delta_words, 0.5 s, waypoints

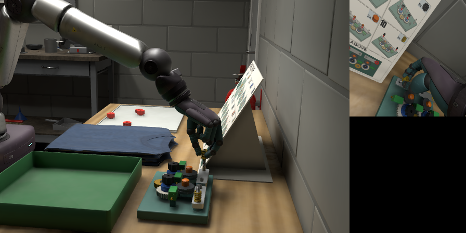R 75 320 970, 2 100 2, 98 -1 -20, 7, tips 15 36 124, 24 58 126, 6 57 126, -10 43 56, -22 42 51. Base. Camera 412, 0 24 97, 100 -2 0

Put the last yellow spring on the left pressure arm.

R down 23 close 7t502509498i499494498m500497499r500499500l500500500 B500500500
